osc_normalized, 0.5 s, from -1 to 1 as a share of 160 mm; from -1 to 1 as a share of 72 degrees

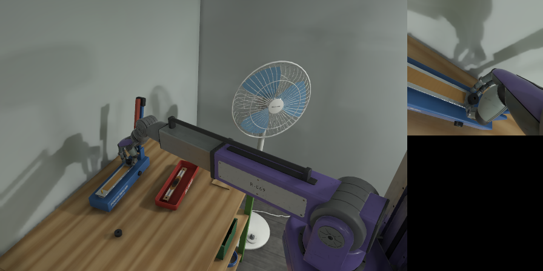R 716 -452 81, -2 0 -100, 86 -51 -1, 29, tips 15 26 122, 24 70 123, 6 69 123, -9 31 78, -18 32 69. Base. Camera 385 493 860, 3 -83 -56, -100 -6 4

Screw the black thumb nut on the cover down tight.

[0.006, -0.004, 0.002, 0.002, -0.008, 0.589, 0.38, 0.000, 0.000, 0.000, 0.000, 0.000, 0.000, 0.000, 0.000, 0.000, 0.000, 0.000, 0.000, 0.000, 0.000, 0.000, 0.000, 0.000, 0.000]
